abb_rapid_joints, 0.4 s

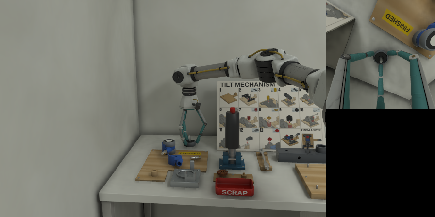R joints 114 48 -119 55 108 -80 -20, 707 -558 801, 0 0 -100, 93 38 0, 47, tips 0 -29 200, 26 15 200, -26 15 200. Torso joints 212. Base. Camera 64 679 1277, 52 -82 -23, -85 -52 -3
MoveAbsJ [114.0,48.4,-118.9,54.6,108.0,-80.2,-19.6], vmax, fine, tool0;
g_MoveTo 46.6;
Set_thumb [0.0,-28.5,199.6];
Set_index [26.3,15.2,199.7];
Set_middle [-26.2,15.2,199.7];
Set_torso [211.6];
Set_base [0.0,0.0,0.0];

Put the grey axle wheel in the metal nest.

MoveAbsJ [115.8,48.9,-118.7,56.2,107.7,-81.6,-18.5], vmax, fine, tool0;
g_MoveTo 28.9;
Set_thumb [0.0,-7.5,192.6];
Set_index [-0.7,-0.8,189.7];
Set_middle [0.8,-0.8,189.7];
Set_base [0.0,-0.1,0.0];
